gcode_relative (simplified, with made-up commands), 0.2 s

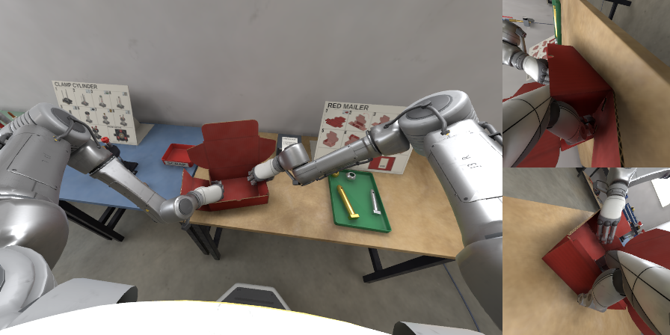R 595 7 24, 34 3 -94, -25 97 -7, 28, tips 17 39 135, 25 84 135, 7 83 135, -12 79 131. L 531 219 24, 72 31 -62, -34 94 8, 0, tips 17 -41 134, 26 -54 134, 6 -54 134, -11 -53 131. Base. Head 6 50. Camera 131 8 671, 64 7 -77, 11 -99 0

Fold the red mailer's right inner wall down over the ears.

T1 G91 G1 X0.0 Y0.0 Z0.0 A0.0 B0.0 C0.0 S17.1
T1 M100 (thumb) 0.2 10.5 -4.8
T1 M100 (index) -0.9 -7.6 -1.0
T1 M100 (middle) 0.0 -3.4 -0.3
T1 M100 (ring) 0.0 -1.0 0.0
